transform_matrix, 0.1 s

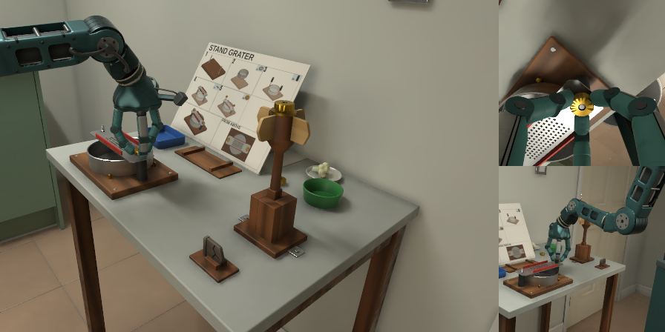R 483 144 91, 0 0 -100, -80 -61 0, 21, tips 0 -19 152, 17 10 152, -16 9 152. Base. Camera 455 -630 411, 31 85 -42, 95 -31 7
matrix: 0.606 -0.795 -0.003 0.483 -0.795 -0.606 0.001 0.144 -0.003 0.002 -1.000 0.091; gripper: 0.021; thumb: 0.000 -0.019 0.152; index: 0.017 0.010 0.152; middle: -0.016 0.009 0.152
base: 0.000 0.000 0.000

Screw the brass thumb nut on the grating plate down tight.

matrix: 0.535 -0.845 -0.003 0.482 -0.845 -0.535 0.001 0.143 -0.003 0.002 -1.000 0.092; gripper: 0.007; thumb: 0.000 -0.008 0.147; index: 0.005 0.002 0.146; middle: -0.004 0.001 0.146
